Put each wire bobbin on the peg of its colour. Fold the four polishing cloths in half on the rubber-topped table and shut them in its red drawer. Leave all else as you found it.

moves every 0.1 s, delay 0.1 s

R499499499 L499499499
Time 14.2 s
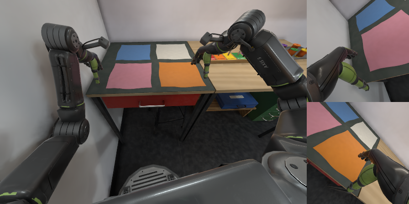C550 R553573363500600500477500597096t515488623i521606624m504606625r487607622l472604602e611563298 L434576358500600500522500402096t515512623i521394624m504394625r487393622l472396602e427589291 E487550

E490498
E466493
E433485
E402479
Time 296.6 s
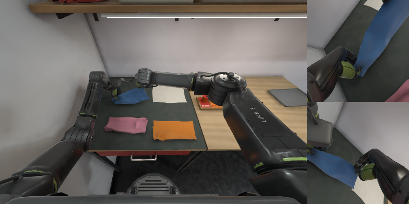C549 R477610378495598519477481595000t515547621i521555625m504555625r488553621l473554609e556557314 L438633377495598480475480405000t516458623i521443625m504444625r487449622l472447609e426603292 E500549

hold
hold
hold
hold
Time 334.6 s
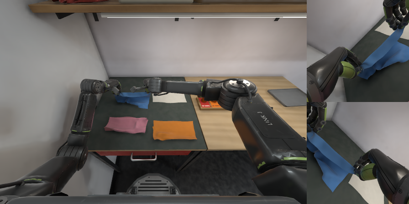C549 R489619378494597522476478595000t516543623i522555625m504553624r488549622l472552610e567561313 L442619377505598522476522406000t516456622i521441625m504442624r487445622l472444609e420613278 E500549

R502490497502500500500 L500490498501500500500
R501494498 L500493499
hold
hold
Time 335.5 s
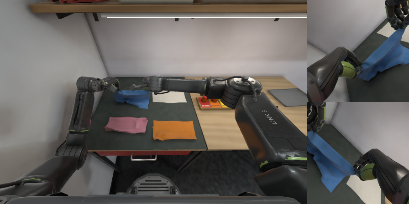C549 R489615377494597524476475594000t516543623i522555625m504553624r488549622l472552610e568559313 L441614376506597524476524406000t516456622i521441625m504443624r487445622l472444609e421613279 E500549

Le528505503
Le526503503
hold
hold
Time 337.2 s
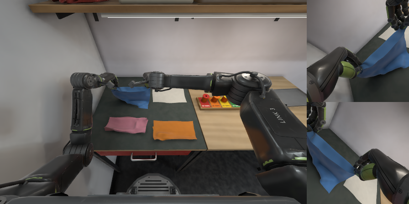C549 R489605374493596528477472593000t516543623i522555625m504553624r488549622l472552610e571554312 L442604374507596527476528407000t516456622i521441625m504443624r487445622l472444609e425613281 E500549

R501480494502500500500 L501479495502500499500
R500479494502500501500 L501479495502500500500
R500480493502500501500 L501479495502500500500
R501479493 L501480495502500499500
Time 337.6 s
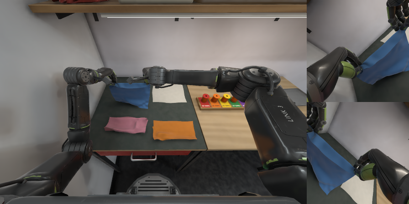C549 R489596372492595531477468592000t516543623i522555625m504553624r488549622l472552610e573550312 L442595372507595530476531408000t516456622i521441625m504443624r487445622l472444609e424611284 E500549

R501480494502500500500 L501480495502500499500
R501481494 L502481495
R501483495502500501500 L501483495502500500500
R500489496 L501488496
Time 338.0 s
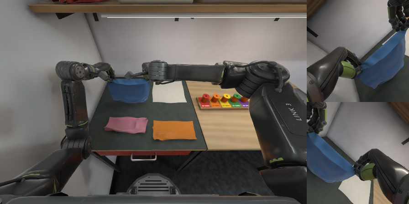C549 R489588370492594533477466591000t516543623i522555625m504553624r488549622l472552610e574545312 L442587370508594533477534409000t516456622i521441625m504443624r487445622l472444609e424608287 E500549

R501494498 L501493498
R501496498
R501498499
hold
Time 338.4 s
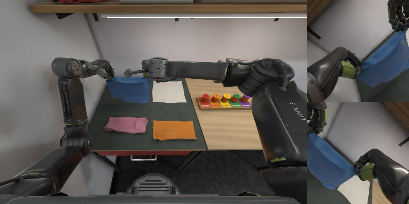C549 R489585369491594534477465591000t515543623i522555625m504553624r488549622l472552610e574544311 L442584370508594534477535409000t516456622i521441625m504443624r487445622l472444609e424607288 E500549

hold
hold
hold
hold
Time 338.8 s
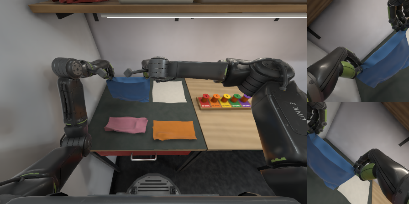C549 R489585369491594534477465591000t515543623i522555625m504553624r488549622l472552610e574544311 L442584370508594534477535409000t516456622i521441625m504443624r487445622l472444609e424607288 E500549

hold
hold
hold
hold
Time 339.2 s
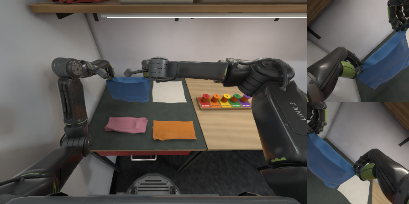C549 R489585369491594534477465591000t515543623i522555625m504553624r488549622l472552610e574544311 L442584370508594534477535409000t516456622i521441625m504443624r487445622l472444609e424607288 E500549

hold
hold
hold
hold
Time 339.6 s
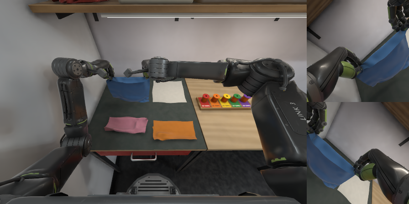C549 R489585369491594534477465591000t515543623i522555625m504553624r488549622l472552610e574544311 L442584370508594534477535409000t516456622i521441625m504443624r487445622l472444609e424607288 E500549

hold
hold
hold
hold
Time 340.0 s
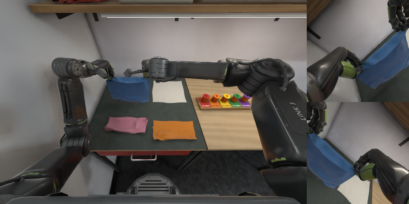C549 R489585369491594534477465591000t515543623i522555625m504553624r488549622l472552610e574544311 L442584370508594534477535409000t516456622i521441625m504443624r487445622l472444609e424607288 E500549

hold
hold
hold
hold
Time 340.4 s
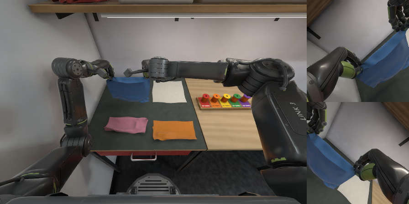C549 R489585369491594534477465591000t515543623i522555625m504553624r488549622l472552610e574544311 L442584370508594534477535409000t516456622i521441625m504443624r487445622l472444609e424607288 E500549

hold
hold
hold
hold
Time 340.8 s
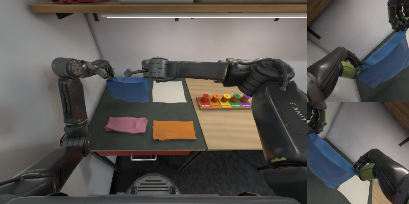C549 R489585369491594534477465591000t515543623i522555625m504553624r488549622l472552610e574544311 L442584370508594534477535409000t516456622i521441625m504443624r487445622l472444609e424607288 E500549

hold
R501500497 L501500497
R501502495501500500500 L501501495501500500500
R501505492 L500504492
R500508488502500501500 L500508488502500499500
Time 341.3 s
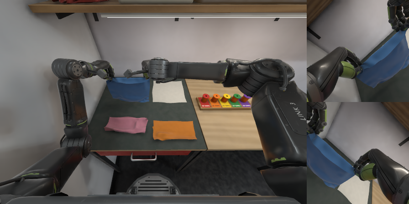C549 R489585369491593535477464591000t515543623i522555625m504553624r488549622l472552610e575544311 L442584369508593535477536409000t516456622i521441625m504443624r487445622l472444609e424608287 E500549

R500510485503500501500 L501510485
R501511484503500501500 L501511484502500499500
R501512485 L501512485503500500500
R500513487502500500500e500513501 L501513486502501500500
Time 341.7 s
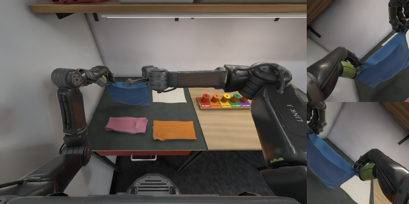C549 R489590363490592538478461589000t515543623i522555625m504553624r488549622l472552610e576548311 L442589364510592537477538411000t516456622i521441625m504443624r487445622l472444609e423613280 E500549

R500515490 L500515489
R500517493 L500517493501500500500e505511483
R501518497 L501517497
R501517500 L501517500
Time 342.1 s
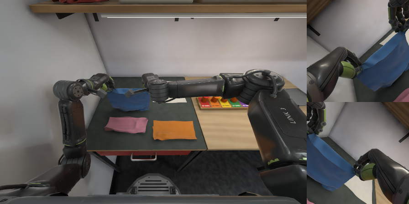C549 R489597359490591540478459589000t515543623i522555625m504553624r488549622l472552610e576553311 L442596359510591539477541412000t516456622i521441625m504443624r487445622l472444609e424619271 E500549

R501516505501500500500 L501516505
R500514510 L501514510501500499500
R501513513501500501500 L500512513
R501512515501500501500 L500512515501500500500
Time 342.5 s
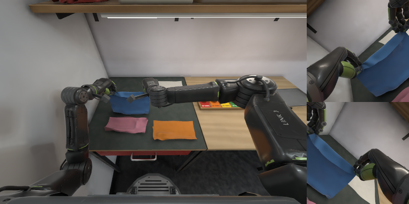C549 R489604362490591540478459588000t515543623i522555625m504553624r488549622l472552610e575557311 L442603362510591540477541412000t516456622i521441625m504443624r487445622l472444609e425621267 E500549

R501511516502500500500 L501511516502500500500
R501510516502500500500e496501501 L501510516
R501507517502500501500e494494502 L501508517502500500500
R501504518e492490503 L501506518e497495508
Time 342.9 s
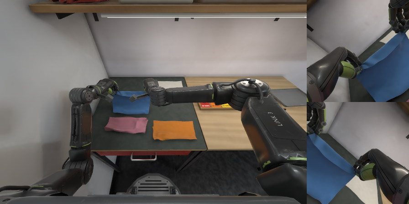C549 R489609368490590542478457588000t515543623i522555625m504553624r488549622l472552610e574560311 L442608368511590541477543413000t516456622i521441625m504443624r487445622l472444609e426621268 E500549

R500504518501500501500e491491503 L500504518e490494509
R501504518e491494503 L499503518502499499500e493494510
R501502518502500500500e491496502 L500503519
R501502519e490496502 L501503519502500500500
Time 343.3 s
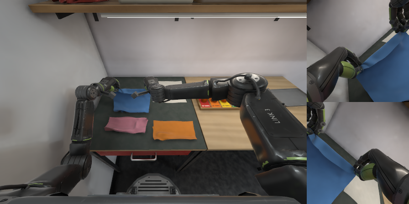C549 R489612377489589543478455587000t515543623i522555625m504553624r488549622l472552610e570556313 L442611377511590543477544413000t516456622i521441625m504443624r487445622l472444609e424618272 E500549

R501503519502500501500e489495502 L501503518502500500500
R501503518e488496502 L501503518
R501502518e488500502 L501503518501500500500
R501503518501500500500e490505501 L500502519502500500500
